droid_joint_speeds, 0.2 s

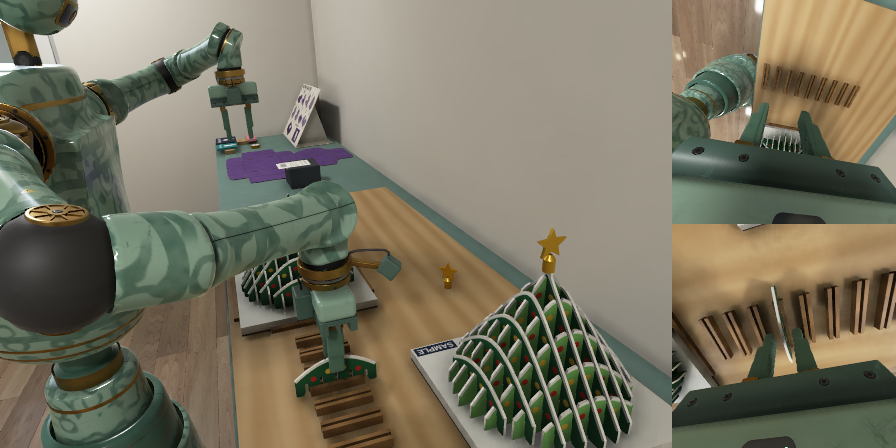R joints 81 65 -89 106 -129 95 13, 441 -348 66, 0 0 -100, 0 -100 0, 24. L joints 112 64 -85 123 151 -127 16, 380 280 277, 0 0 -100, 100 0 0, 40. Torso joints 345. Base. Camera 347 -852 472, 20 90 -38, 97 -25 -8

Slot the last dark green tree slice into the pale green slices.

[-0.01, 0.02, 0.01, 0.02, 0.00, -0.02, 0.01, 0.78, 0.00, 0.00, 0.00, 0.00, 0.00, 0.00, 0.00, 0.63, 0.000, 0.000, 0.000, 0.00]
